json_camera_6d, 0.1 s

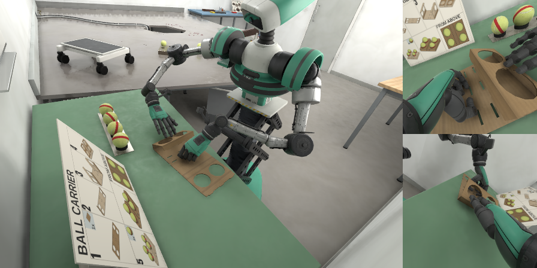R -184 -12 1012, 4 91 41, 56 32 -77, 31, tips 56 104 74, 27 144 96, 4 155 99, -17 141 103, -40 123 85. L -62 97 890, -29 64 71, 71 -35 61, 12, tips 16 -28 102, 18 -67 105, 7 -43 72, -10 -40 65, -21 -40 58. Base. Camera 613, 10 -79 -60
{"right": {"position": [-0.184, -0.012, 1.012], "rotation": [0.831, -0.261, 0.492, 0.556, 0.324, -0.766], "gripper": 0.031, "thumb": [0.056, 0.104, 0.074], "index": [0.027, 0.144, 0.096], "middle": [0.004, 0.155, 0.099], "ring": [-0.017, 0.141, 0.103], "little": [-0.040, 0.123, 0.085]}, "left": {"position": [-0.062, 0.097, 0.890], "rotation": [-0.640, -0.682, 0.355, 0.711, -0.349, 0.610], "gripper": 0.012, "thumb": [0.016, -0.028, 0.102], "index": [0.018, -0.067, 0.105], "middle": [0.007, -0.043, 0.072], "ring": [-0.010, -0.040, 0.065], "little": [-0.021, -0.040, 0.058]}, "base": [0.000, 0.000, 0.000]}

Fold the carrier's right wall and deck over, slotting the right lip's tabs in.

{"right": {"position": [-0.186, -0.009, 1.014], "rotation": [0.830, -0.266, 0.490, 0.556, 0.339, -0.759], "gripper": 0.027, "thumb": [0.056, 0.104, 0.074], "index": [0.027, 0.144, 0.096], "middle": [0.005, 0.147, 0.108], "ring": [-0.017, 0.145, 0.097], "little": [-0.040, 0.123, 0.085]}, "left": {"position": [-0.062, 0.108, 0.902], "rotation": [-0.646, -0.676, 0.355, 0.711, -0.363, 0.602], "gripper": 0.017, "thumb": [0.017, -0.024, 0.106], "index": [0.017, -0.069, 0.108], "middle": [0.007, -0.044, 0.072], "ring": [-0.010, -0.040, 0.065], "little": [-0.021, -0.040, 0.058]}, "base": [0.000, 0.000, 0.000]}
